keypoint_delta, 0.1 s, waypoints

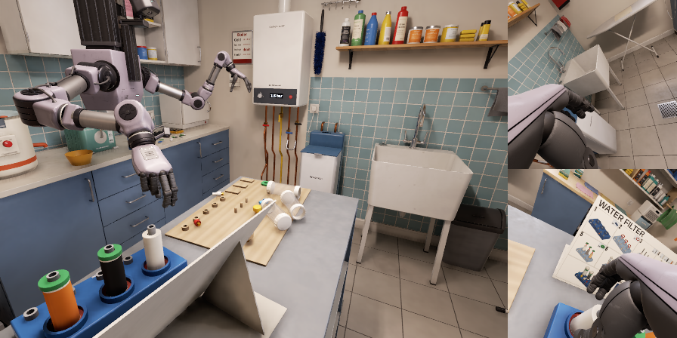R -230 292 606, 0 100 -1, 66 0 -75, 50, tips 15 14 124, 23 80 125, 5 79 125, -11 40 66, -27 37 59. L -87 73 1742, 0 100 0, -100 0 0, 96, tips 15 12 123, 26 -105 124, 5 -106 125, -16 -106 122, -40 -102 103. Base. Camera 496, 0 33 94, 100 -1 0

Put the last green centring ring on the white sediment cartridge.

R535499572487499495514500511t500501500i500499500m500499500r500500500l500500499 L500500500t500500500 B500501500
